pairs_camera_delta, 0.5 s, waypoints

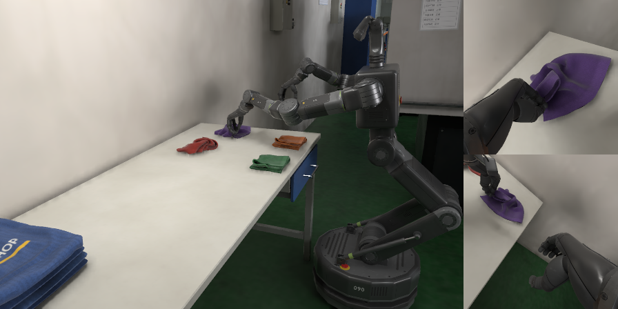R 322 -308 2195, 3 94 33, -91 -11 39, 56, tips 15 11 124, 21 82 125, 4 82 125, -13 83 122, -27 85 109. L 27 -126 2070, 3 94 33, 85 15 -51, 0, tips 14 -48 122, 22 -52 126, 4 -50 125, -13 -51 122, -28 -53 109. Base. Camera 1405, -3 -94 -33

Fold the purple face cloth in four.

R: position x=+0 y=+0 z=+0 grip=-1 thumb thumb_x=+0 thumb_y=+0 thumb_z=+0 index index_x=+0 index_y=+0 index_z=+0 middle middle_x=+0 middle_y=+0 middle_z=+0 ring ring_x=+0 ring_y=+0 ring_z=+0 little little_x=+0 little_y=+0 little_z=+0 | L: position x=+4 y=+0 z=-2 rotation rx=+0.9 ry=+3.3 rz=+2.4 grip=+25 thumb thumb_x=+0 thumb_y=+24 thumb_z=+1 index index_x=+1 index_y=-15 index_z=+0 middle middle_x=-1 middle_y=-15 middle_z=+1 ring ring_x=+0 ring_y=-16 ring_z=+0 little little_x=+0 little_y=-15 little_z=+0 | base forward=-1 left=+0 turn_left=+0.0
